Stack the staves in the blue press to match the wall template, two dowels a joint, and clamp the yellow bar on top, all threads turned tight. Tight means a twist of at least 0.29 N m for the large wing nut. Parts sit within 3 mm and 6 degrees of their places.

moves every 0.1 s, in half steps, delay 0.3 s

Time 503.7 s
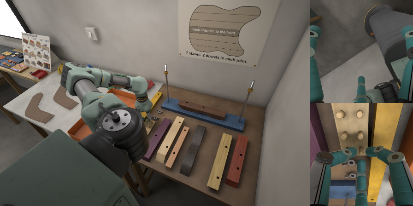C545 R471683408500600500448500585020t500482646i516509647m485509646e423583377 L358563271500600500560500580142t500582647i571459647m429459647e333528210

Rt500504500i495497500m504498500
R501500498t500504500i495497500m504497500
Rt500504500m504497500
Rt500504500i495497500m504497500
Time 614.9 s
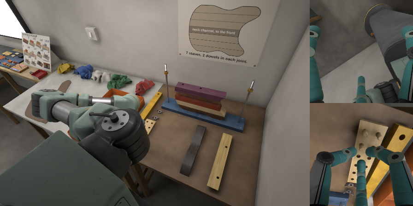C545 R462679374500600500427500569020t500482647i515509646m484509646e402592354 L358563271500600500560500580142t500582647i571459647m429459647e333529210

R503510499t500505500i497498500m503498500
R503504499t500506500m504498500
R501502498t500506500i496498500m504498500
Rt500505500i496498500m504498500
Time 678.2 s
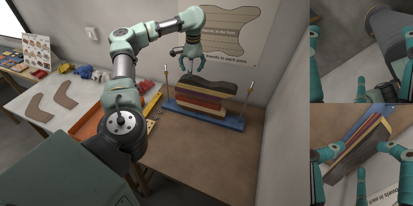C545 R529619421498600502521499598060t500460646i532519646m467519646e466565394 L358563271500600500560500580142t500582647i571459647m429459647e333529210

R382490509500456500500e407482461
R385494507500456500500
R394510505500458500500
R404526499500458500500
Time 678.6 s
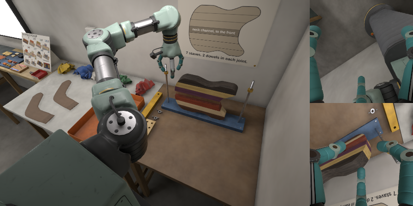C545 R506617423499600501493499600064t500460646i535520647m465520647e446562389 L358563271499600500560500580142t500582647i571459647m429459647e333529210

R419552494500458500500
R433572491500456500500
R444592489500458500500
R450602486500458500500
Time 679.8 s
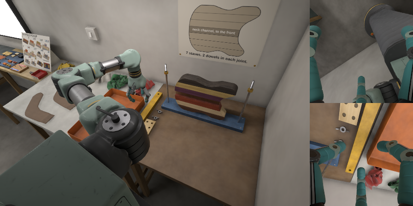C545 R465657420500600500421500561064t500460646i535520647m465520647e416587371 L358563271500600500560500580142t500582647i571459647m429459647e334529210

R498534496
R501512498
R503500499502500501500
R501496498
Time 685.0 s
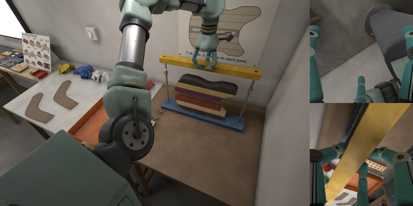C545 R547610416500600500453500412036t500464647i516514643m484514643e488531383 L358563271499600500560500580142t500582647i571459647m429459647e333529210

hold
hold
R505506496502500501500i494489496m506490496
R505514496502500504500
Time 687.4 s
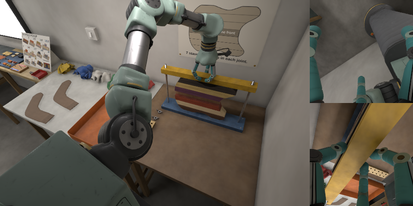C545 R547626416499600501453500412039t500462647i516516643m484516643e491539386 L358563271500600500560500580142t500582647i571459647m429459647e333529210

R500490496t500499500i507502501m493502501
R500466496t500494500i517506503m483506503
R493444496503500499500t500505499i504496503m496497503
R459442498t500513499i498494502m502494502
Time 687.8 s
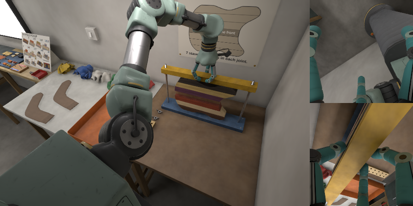C545 R547627416499600501453500412043t500460647i518517643m482517643e492539386 L358563271499600500560500580142t500582647i571459647m429459647e333529210

R418456499503498499500t500513500i492493501m507493501
R388474502501496498500t500512500i496497500m503497500
R376488503t500505500i497498500m503498500
R373498504501498498500t500501500m501499500
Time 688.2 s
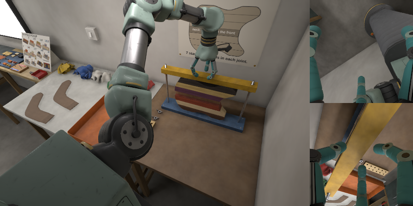C545 R545620416499600502453501412048t500464647i526516646m474516646e488534384 L358563271499600500560500580142t500582647i571459647m429459647e333529210

R376504503501498498500t500504499i492495498m507496498
R380516501503496499500t500502500i499500500m501499500
R386532498503496499500t500505498i495497498m505497498
R396556497t500499500i503502501m498501501
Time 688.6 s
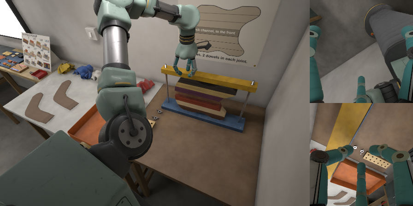C545 R523617417500600503454502411034t500474647i521512647m478513646e468530382 L357563271500600500560500580142t500582647i571459647m429459647e333529210

R411578496501498498500
R432598496501496498500t500498501e447558510
R451610496503496499500
R464614494503496499500
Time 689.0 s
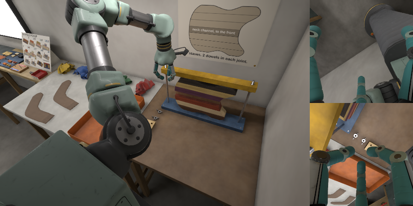C545 R501623417501600504456504410026t500478645i517510645m482510645e449532379 L358563271499600500560500580142t500582647i571459647m429459647e334529210

R470618491503498499500
R472618492503498499500
R472618492503498499500
R474612493503496499500
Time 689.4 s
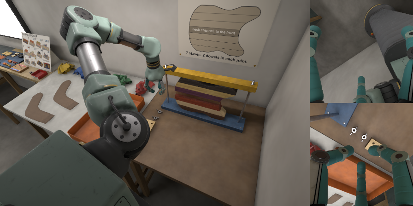C545 R490643417502600505458506409031t500476646i520512647m480512646e441544382 L358563271500600500560500580142t500582647i571459647m429459647e333529210

R476604492
R483586494504498498500e491570504
R491564495e492556502
R498536496
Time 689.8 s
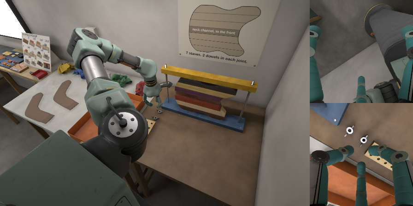C545 R485666416503600506460507409031t500476646i520512647m480512646e438561385 L358563271499600500560500580142t500582647i571459647m429459647e333529210

hold
hold
hold
hold
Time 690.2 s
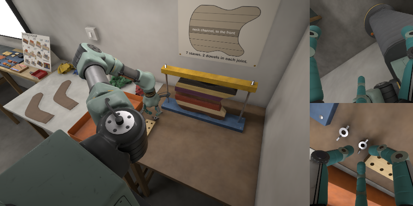C545 R482680415504600507461508409031t500476646i520512647m480512646e436572386 L358563271499600500560500580142t500582647i571459647m429459647e333528210

hold
hold
R501520498e492530497
R499544497e481568488
R499560497e476594483
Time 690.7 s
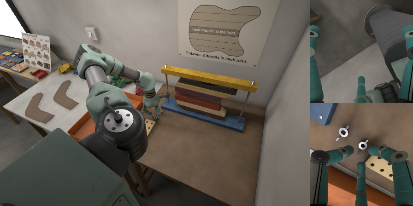C545 R482680415504600508461509409031t500476646i520512647m480512646e436573386 L358563271500600500560500580142t500582647i571459647m429459647e333528210

R499548497e478580482
R501536498e489556488
R502516497t500504500i496498500m503498500e494526494
R501502498t500511500i496497500m509495500e498510496
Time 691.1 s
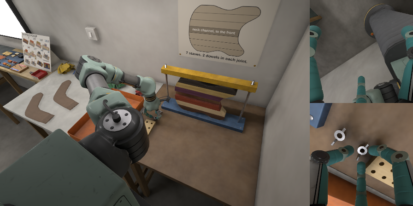C545 R482688415504600507461508409031t500476646i520512647m480512646e434582384 L358563271499600500560500580142t500582647i571459647m429459647e333528210

Ri496497500
Rt500505500i495497500m504498500
Rt500499500i495497500m499500500
Rt500503498i497498498m503497498
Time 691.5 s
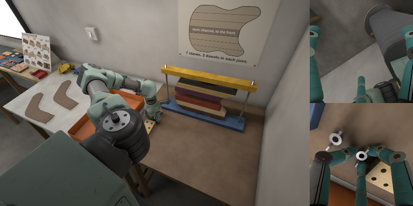C545 R482692415504600508461509409021t500483647i517510647m484509647e433589383 L358563271500600500560500580142t500582647i571459647m429459647e334529210

Rt500509496i493495495m510493495
Rt500513495i490494494m514492493
R501484498i491493495m512493494
R502458497m511493494
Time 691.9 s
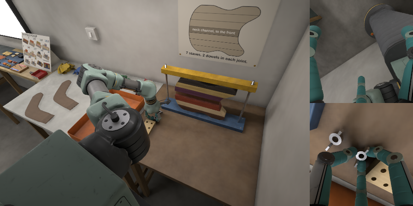C545 R482692415504600508461509409018t500483647i515509647m486508647e433589383 L358563271500600500560500580142t500582647i571459647m429459647e333529210

R503426499500502500500i490492494m511492494
R511400502498506499500
R514384504498508499500t500511495i489491494e497410501
R517378506498510499500m511491493e503402499
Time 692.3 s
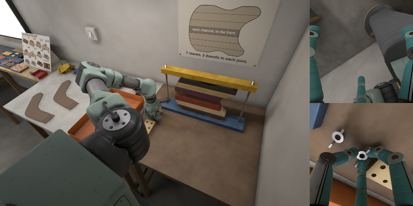C545 R482688415504600508460509409015t500485647i515510646m488508646e432587383 L358563271500600500560500580142t500582647i571459647m429459647e333529210

R519380507500510500500t500512494i488491493m512491493
R519380507500512500500t500513493i487490492m514490491
R518378509500512500500t500514493i486489492
R516378508498510499500
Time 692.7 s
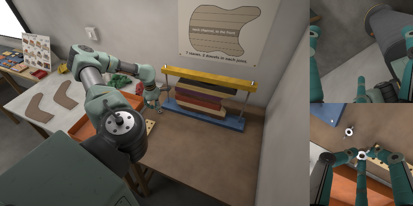C545 R484667417505600507456508411015t500485647i514509646m488508646e432571383 L358563271500600500560500580142t500582647i571459647m429459647e333529210

R517380511498510499500i486489491
R519382514498514499500
R524384522500518500500
R529388532500522500500
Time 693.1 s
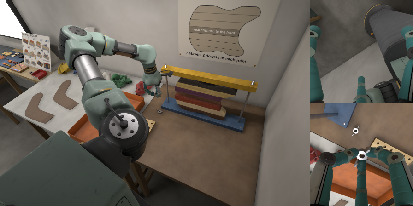C545 R488645419506600506450508414014t500485647i514509646m488508646e433555381 L358563271500600500560500580142t500582647i571459647m429459647e334529210

R535398545502528501500
R543410560502532501500
R546422571502536501500i487488491m514490491
R547434576502538501500
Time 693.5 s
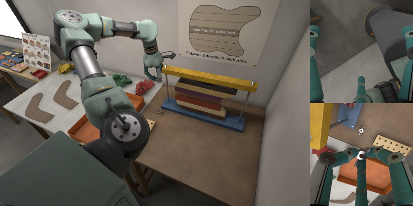C545 R492624424506600505439508421014t500485647i514509646m488508646e436543379 L358563271500600500560500580142t500582647i571459647m429459647e334529210

R540454565502534501500
R528482546501524498500
R516500524501514498500
hold
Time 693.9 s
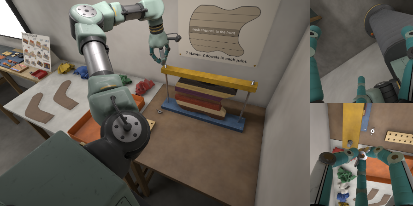C545 R500610438507600504423508437014t500485647i514509646m488508646e447542383 L358563271500600500560500580142t500582647i571459647m429459647e334529210

hold
R500496496502500501500
Ri487488492m513489492
hold
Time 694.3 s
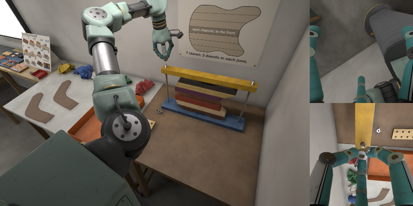C545 R503609443508600504417509444014t500485647i514509646m488508646e453546387 L358563271500600500560500580142t500582647i571459647m429459647e334529210

hold
R498508499
R498520499
R498526499
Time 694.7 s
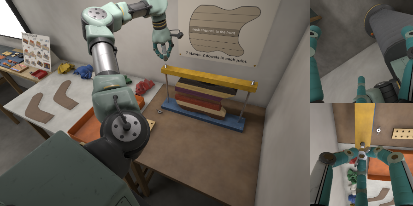C545 R503609442507600504417509445014t500485647i515509646m488507646e454546387 L358563271500600500560500580142t500582647i571459647m429459647e334529210

R499526497
R499524497
R500522496
hold
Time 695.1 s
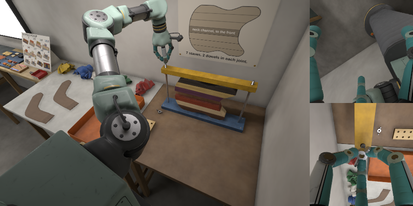C545 R503613443508600504417509444014t500485647i515509646m488507646e453548387 L358563271499600500560500580142t500582647i571459647m429459647e334529210

hold
hold
R499506497t500518490i484485489m516487489e499504502
R499514497t500517491i483487489m517488489e497506501
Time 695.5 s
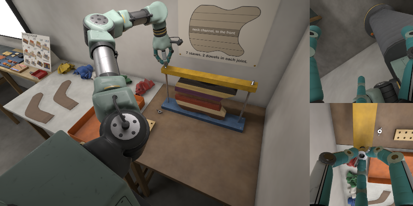C545 R503617443507600504417509445014t500485647i515509646m488507646e452551388 L358563271500600500560500580142t500582647i571459647m429459647e334529210

R499514497t500506497i494495497m506496497
Rt500499500i501501500m499501500
Rt500498500i502501500m498501500
Rt500497500i503502500m497502500
Rt500496500i503502500m496502500
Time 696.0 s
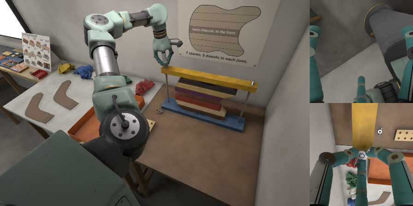C545 R503620443508600504417509444014t500485647i515509646m489507646e453551388 L358563271499600500560500580142t500582647i571459647m429459647e333529210

Rt500488499i511506500m488506500
Rt500488499m488506500
Rt500492500i506503500
hold
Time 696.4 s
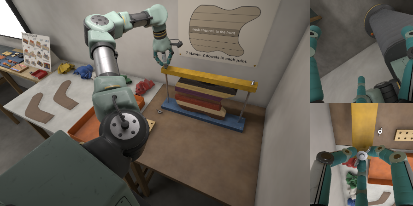C545 R503620443507600504417509444022t500481647i518511646m486509646e453551388 L358563271500600500560500580142t500582647i571459647m429459647e333529210

R503494492499500502500t500496500i503502500m495503500
R503490476495500509500t500496500
R502488459493500515500i503502500
R492488448494502513500
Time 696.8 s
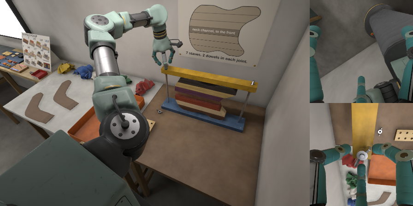C545 R503620443507600504417509444044t500470647i526515646m474515646e452551388 L358563271500600500560500580142t500582647i571459647m429459647e333529210

R477492450496504507500
R459494463499510502500
R449496480500514500500
R447498502500518500500
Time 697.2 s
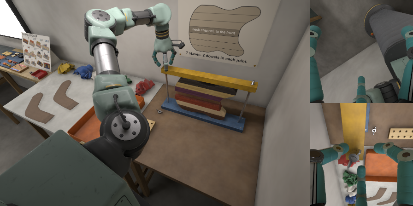C545 R503619437501600501417501445052t500466647i529517646m471517646e454547387 L358563271499600500560500580142t500582647i571459647m429459647e333529210

R451498522499518502500
R466498540499518502500t500505499
R485498552500518500500
R510498553500518500500t500504499
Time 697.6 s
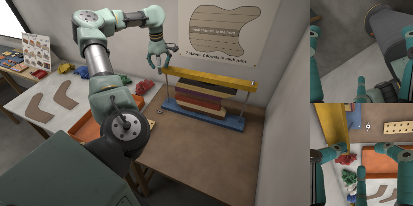C545 R495618433500600501412501452055t500462647i530517646m470517646e445547384 L358563271499600500560500580142t500582647i571459647m429459647e333529210

R528498546500516500500t500501500
R545500526502518501500t500499500
R552500504502518501500t500496501
R546500479502518501500t500495501
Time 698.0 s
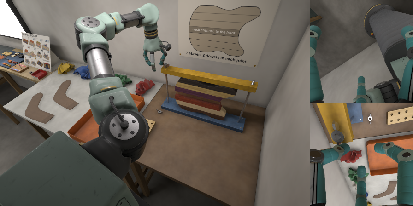C545 R490618441500600500407500463050t500469646i530517646m470517646e447552387 L358563271500600500560500580142t500582647i571459647m429459647e333529210

R535498463500518500500t500493502
R512498454500518500500t500492502
R493496451500518500500
R469496462500518500500t500497501
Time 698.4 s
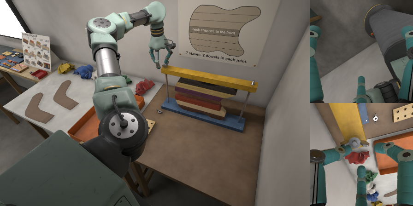C545 R498619444500600500404500474049t500471645i530517646m470517646e454554389 L358563271500600500560500580142t500582647i571459647m429459647e333529210

R454496479500520500500
R450498504498520499500t500502499
R454498525500520500500t500505499
R473498544500518500500t500507498
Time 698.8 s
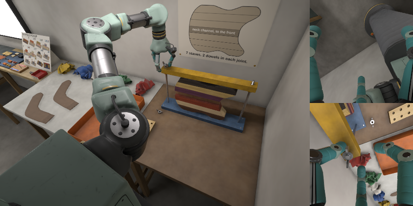C545 R498619437500600501401500485056t500461648i530517646m470517646e448553387 L358563271499600500560500580142t500582647i571459647m429459647e333529210

R490496555502518501500t500508499
R514498558502516501500t500506499
R534500544502516501500t500503499
R550500522500516500500
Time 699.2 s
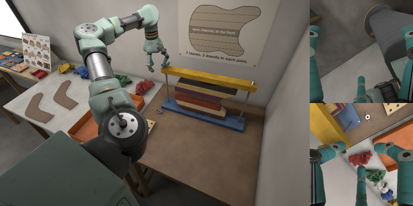C545 R490619440500600500400500499055t500462647i530517646m470517646e445557387 L358563270500600500560500580142t500582647i571459647m429459647e333529210

R554498500500516500500t500497501
R548498476502518501500
R534498460502518501500t500494502
R512498451500518500500t500493502e470492491
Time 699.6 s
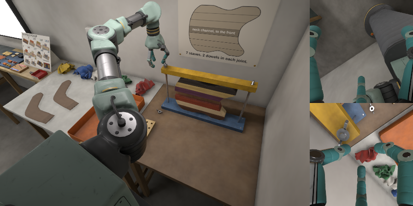C545 R493619449500600500400500510050t500470645i530517646m470517646e454560391 L358563271500600500560500580142t500582647i571459647m429459647e333529210

R489496453500518500500t500493501
R467496466500518500500t500495501
R457496483500518500500
R454498507500520500500t500501500
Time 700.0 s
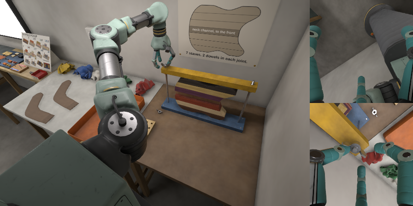C545 R500619444500600500402500521051t500467646i530517646m470517646e454560391 L358563271499600500560500580142t500582647i571459647m429459647e333529210

R460498527500520500500t500503499
R476498546500518500500t500505499
R495498553499518502500t500507499
R521496550502516501500t500508499
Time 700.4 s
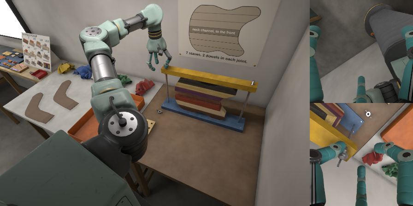C545 R493619440500600500405500532057t500460648i530517646m470517646e446560388 L358563271499600500560500580142t500582647i571459647m429459647e333529210

R544500539502516501500
R555500518502516501500
R559498496500518500500
R547498473500518500500t500498500
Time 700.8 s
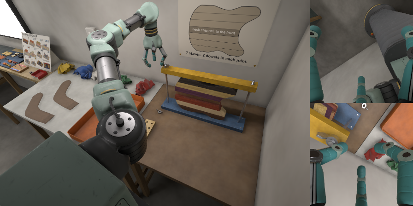C545 R491619449500600499410500544053t500465647i530517646m470517646e453564391 L357563270500600500560500580142t500582647i571459647m429459647e333529210

R535496458500518500500t500496501
R517496457503514499500t500494501
R504496463501512498500t500493502
R497496475500506500500t500494501
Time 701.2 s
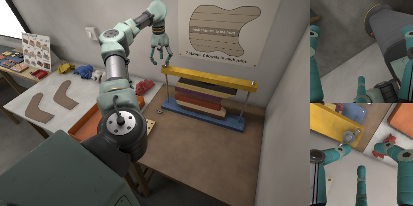C545 R499620451500600499416500554049t500471645i530517646m470517646e460565393 L358563271500600500560500580142t500582647i571459647m429459647e333529210

hold
hold
hold
R495496490500504500500
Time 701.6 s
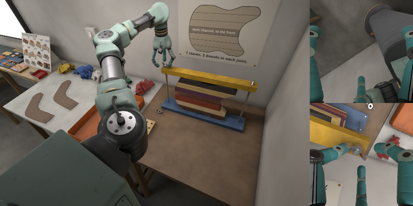C545 R501620445500600500420500561053t500465647i530517646m470517646e455565392 L358563271499600500560500580142t500582647i571459647m429459647e333529210

R485496486500508500500
R469496485500512500500
R459496494500516500500t500500501
R456496510500518500500t500501500
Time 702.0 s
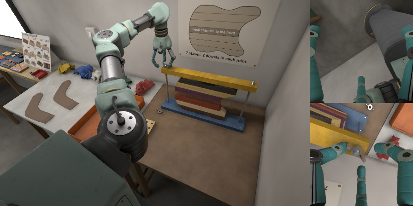C545 R501620444500600500421500561054t500464647i530517646m470517646e455565392 L358563271499600500560500580142t500582647i571459647m429459647e333529210

R463498529500518500500t500503500
R480498544502518501500t500505499
R501498552502518501500t500506499
R524498545502518501500t500507498
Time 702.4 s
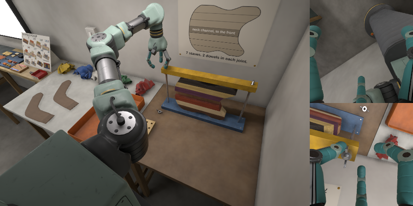C545 R495619444500600500427500568056t500461648i530517646m470517646e450566390 L358563271499600500560500580142t500582647i571459647m429459647e333529210

R543498534500518500500t500507498
R556498511500518500500t500505499
R559498492502518501500
R548496471503518499500
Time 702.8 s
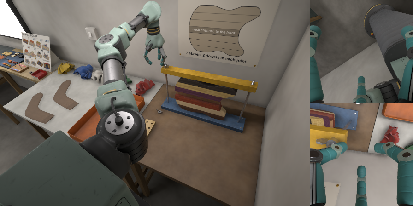C545 R493620453500600500435500576054t500464647i530517646m470517646e458569393 L358563271500600500560500580142t500582647i571459647m429459647e333529210

R535496456501518498500t500497501
R516496456501514498500t500495501
R504498463500512500500t500493501
R500498474500520500500t500492502e479500496
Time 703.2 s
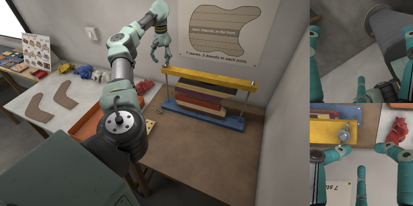C545 R502620453499600500445500584049t500471645i530517646m470517646e465570394 L358563271500600500560500580142t500582647i571459647m429459647e333529210

R501498484500532500500t500492502
R499496490500540500500
R500496493500544500500t500495501
R498496492500544500500
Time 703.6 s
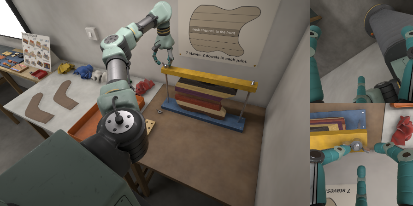C545 R504620447500600500454500589051t500468646i530517646m470517646e460570393 L358563271500600500560500580142t500582647i571459647m429459647e333529210

R495496492500544500500
R493496493502544501500
R491496495502544501500
R489496495501546503500
